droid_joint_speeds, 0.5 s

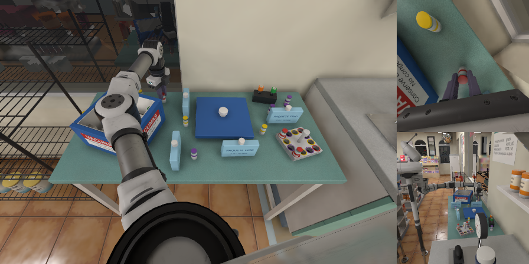R joints -20 88 91 45 90 88 109, 930 -33 44, -1 -1 -100, 73 -69 0, 21. Torso joints 613. Base. Head -16 52. Camera 242 -20 598, 59 -17 -79, -27 -96 0

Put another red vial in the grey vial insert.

[0.00, 0.09, -0.03, 0.01, -0.04, 0.09, -0.01, 0.89, 0.000, 0.000, 0.000, 0.000, 0.00, 0.00]
